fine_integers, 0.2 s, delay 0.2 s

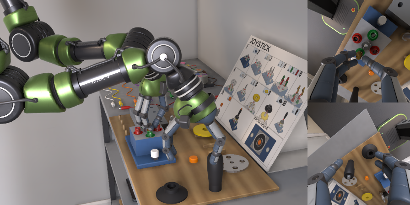R 523 -330 141, -6 3 -100, -87 49 7, 76, tips 0 -47 146, 12 46 147, -12 46 147. L 487 -72 109, -15 -1 -99, 87 47 -14, 11, tips 0 16 144, 12 -14 146, -12 -9 145. Base. Camera 272 -1111 601, 20 91 -37, 97 -23 -6
52287,-32973,14092,15591,-26846,-912,7647,0,-4732,14557,1152,4619,14672,-1152,4632,14654,48673,-7167,10901,-15514,-25874,1343,1069,0,1604,14443,1152,-1442,14592,-1151,-906,14512,0,0,0

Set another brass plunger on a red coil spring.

52288,-32980,14089,15591,-26845,-908,7690,0,-4763,14541,1152,4662,14651,-1151,4641,14653,48634,-7135,11847,-15514,-25874,1344,2015,0,1907,14490,1151,-1726,14639,-1152,-1840,14660,18,3,1
